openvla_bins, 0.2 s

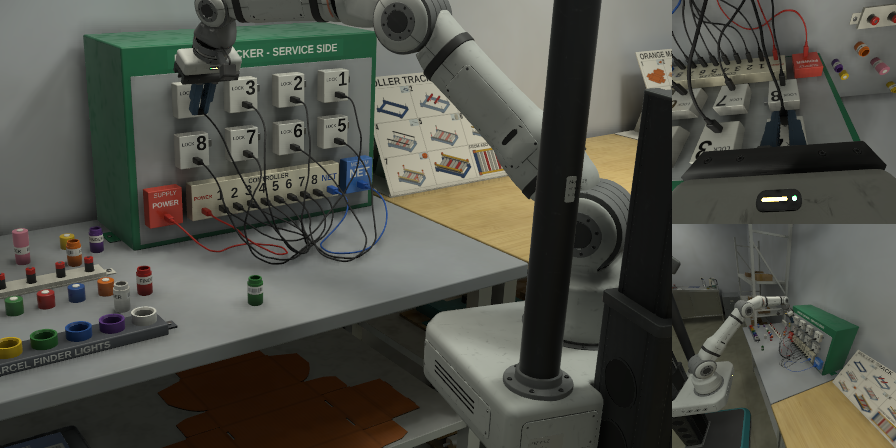R -259 -222 1639, -27 70 66, -84 16 -52, 11. Base. Camera 618, 2 -95 -33

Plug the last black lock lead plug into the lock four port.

128 128 128 128 128 128 0 128 128 128
